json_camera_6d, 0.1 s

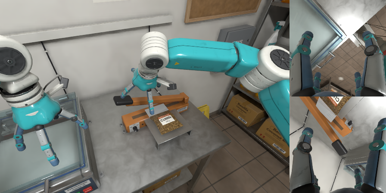R -12 -23 542, -16 40 90, -91 29 -29, 126, tips 0 -73 123, 95 0 110, 0 73 123, -90 0 114. L -229 99 367, 2 76 65, 91 -28 31, 126, tips 0 73 123, 73 0 123, 0 -73 123, -73 0 123. Camera 654, -2 -76 -65
{"right": {"position": [-0.012, -0.023, 0.542], "rotation": [0.379, 0.870, -0.316, -0.911, 0.290, -0.293], "gripper": 0.126, "thumb": [0.000, -0.073, 0.123], "index": [0.095, 0.000, 0.110], "middle": [0.000, 0.073, 0.123], "ring": [-0.090, 0.000, 0.114]}, "left": {"position": [-0.229, 0.099, 0.367], "rotation": [-0.420, -0.582, 0.696, 0.907, -0.284, 0.310], "gripper": 0.126, "thumb": [0.000, 0.073, 0.123], "index": [0.073, 0.000, 0.123], "middle": [0.000, -0.073, 0.123], "ring": [-0.073, 0.000, 0.123]}}

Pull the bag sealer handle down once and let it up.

{"done": true}
